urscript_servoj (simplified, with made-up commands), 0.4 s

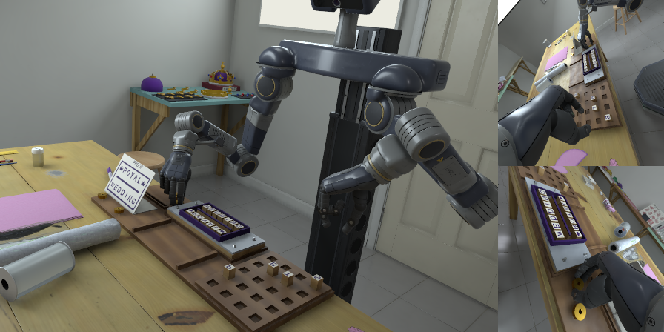R joints 72 20 -66 112 42 -88 -32, 423 -200 28, 0 0 -100, 77 64 0, 20, tips 15 30 125, 24 65 126, 6 65 125, -10 40 65, -21 39 59. L joints 74 68 -58 91 100 -102 -55, 416 330 184, 0 0 -100, -31 95 0, 13, tips 15 -27 124, 15 -67 126, 7 -44 74, -10 -40 66, -21 -39 59. Torso joints 487. Base. Camera 1062 742 530, -66 -69 -32, -74 66 10
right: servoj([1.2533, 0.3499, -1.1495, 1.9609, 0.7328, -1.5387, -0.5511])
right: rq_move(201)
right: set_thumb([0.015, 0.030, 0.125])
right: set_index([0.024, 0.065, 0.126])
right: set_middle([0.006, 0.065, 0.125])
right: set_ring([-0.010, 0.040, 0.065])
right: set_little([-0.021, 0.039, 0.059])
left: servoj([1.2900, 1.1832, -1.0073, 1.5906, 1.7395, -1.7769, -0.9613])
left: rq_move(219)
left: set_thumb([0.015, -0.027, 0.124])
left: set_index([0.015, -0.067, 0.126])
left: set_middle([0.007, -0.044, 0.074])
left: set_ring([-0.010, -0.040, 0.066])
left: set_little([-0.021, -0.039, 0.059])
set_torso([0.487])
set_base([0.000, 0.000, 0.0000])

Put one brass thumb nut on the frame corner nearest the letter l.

right: servoj([1.1367, 0.4844, -1.0887, 1.9968, 0.8272, -1.5902, -0.4315])
right: rq_move(243)
right: set_thumb([0.016, 0.039, 0.122])
right: set_index([0.023, 0.061, 0.125])
right: set_middle([0.006, 0.060, 0.124])
right: set_ring([-0.010, 0.040, 0.061])
right: set_little([-0.020, 0.040, 0.056])
left: set_index([0.015, -0.066, 0.126])
left: set_ring([-0.010, -0.041, 0.065])
set_base([0.000, 0.000, 0.0002])
